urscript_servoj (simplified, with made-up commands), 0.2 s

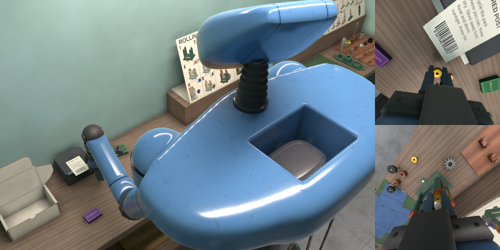R joints 45 49 62 0 -111 170, 510 -643 154, 0 0 -100, 57 82 0, 21. L joints -6 28 81 0 -109 53, 591 161 48, 0 0 -100, 73 -69 0, 19. Torso joints 696. Base. Camera -399 547 1224, 57 -48 -67, -64 -77 1
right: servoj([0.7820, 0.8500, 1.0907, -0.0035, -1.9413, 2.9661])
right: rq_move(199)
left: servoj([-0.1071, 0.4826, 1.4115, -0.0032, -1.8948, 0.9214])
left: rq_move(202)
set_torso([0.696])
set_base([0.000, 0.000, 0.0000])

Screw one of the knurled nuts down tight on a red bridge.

right: servoj([0.7820, 0.8529, 1.0892, -0.0036, -1.9430, 2.9645])
right: rq_move(158)
left: rq_move(254)
set_base([0.000, 0.000, 0.0002])
